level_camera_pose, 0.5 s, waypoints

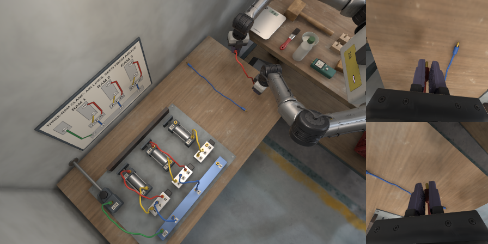R 274 1012 734, 0 100 -3, 100 0 6, 11. L 391 1059 515, 0 100 0, -69 0 -72, 11. Base. Camera 1170, 0 95 31, 100 0 0
R568753434500600497600500506011 L598765379500600500431500428011 B500500500

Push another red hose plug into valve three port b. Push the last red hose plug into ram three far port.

R589750419485592463593500463000 L577763370474592529425500434000
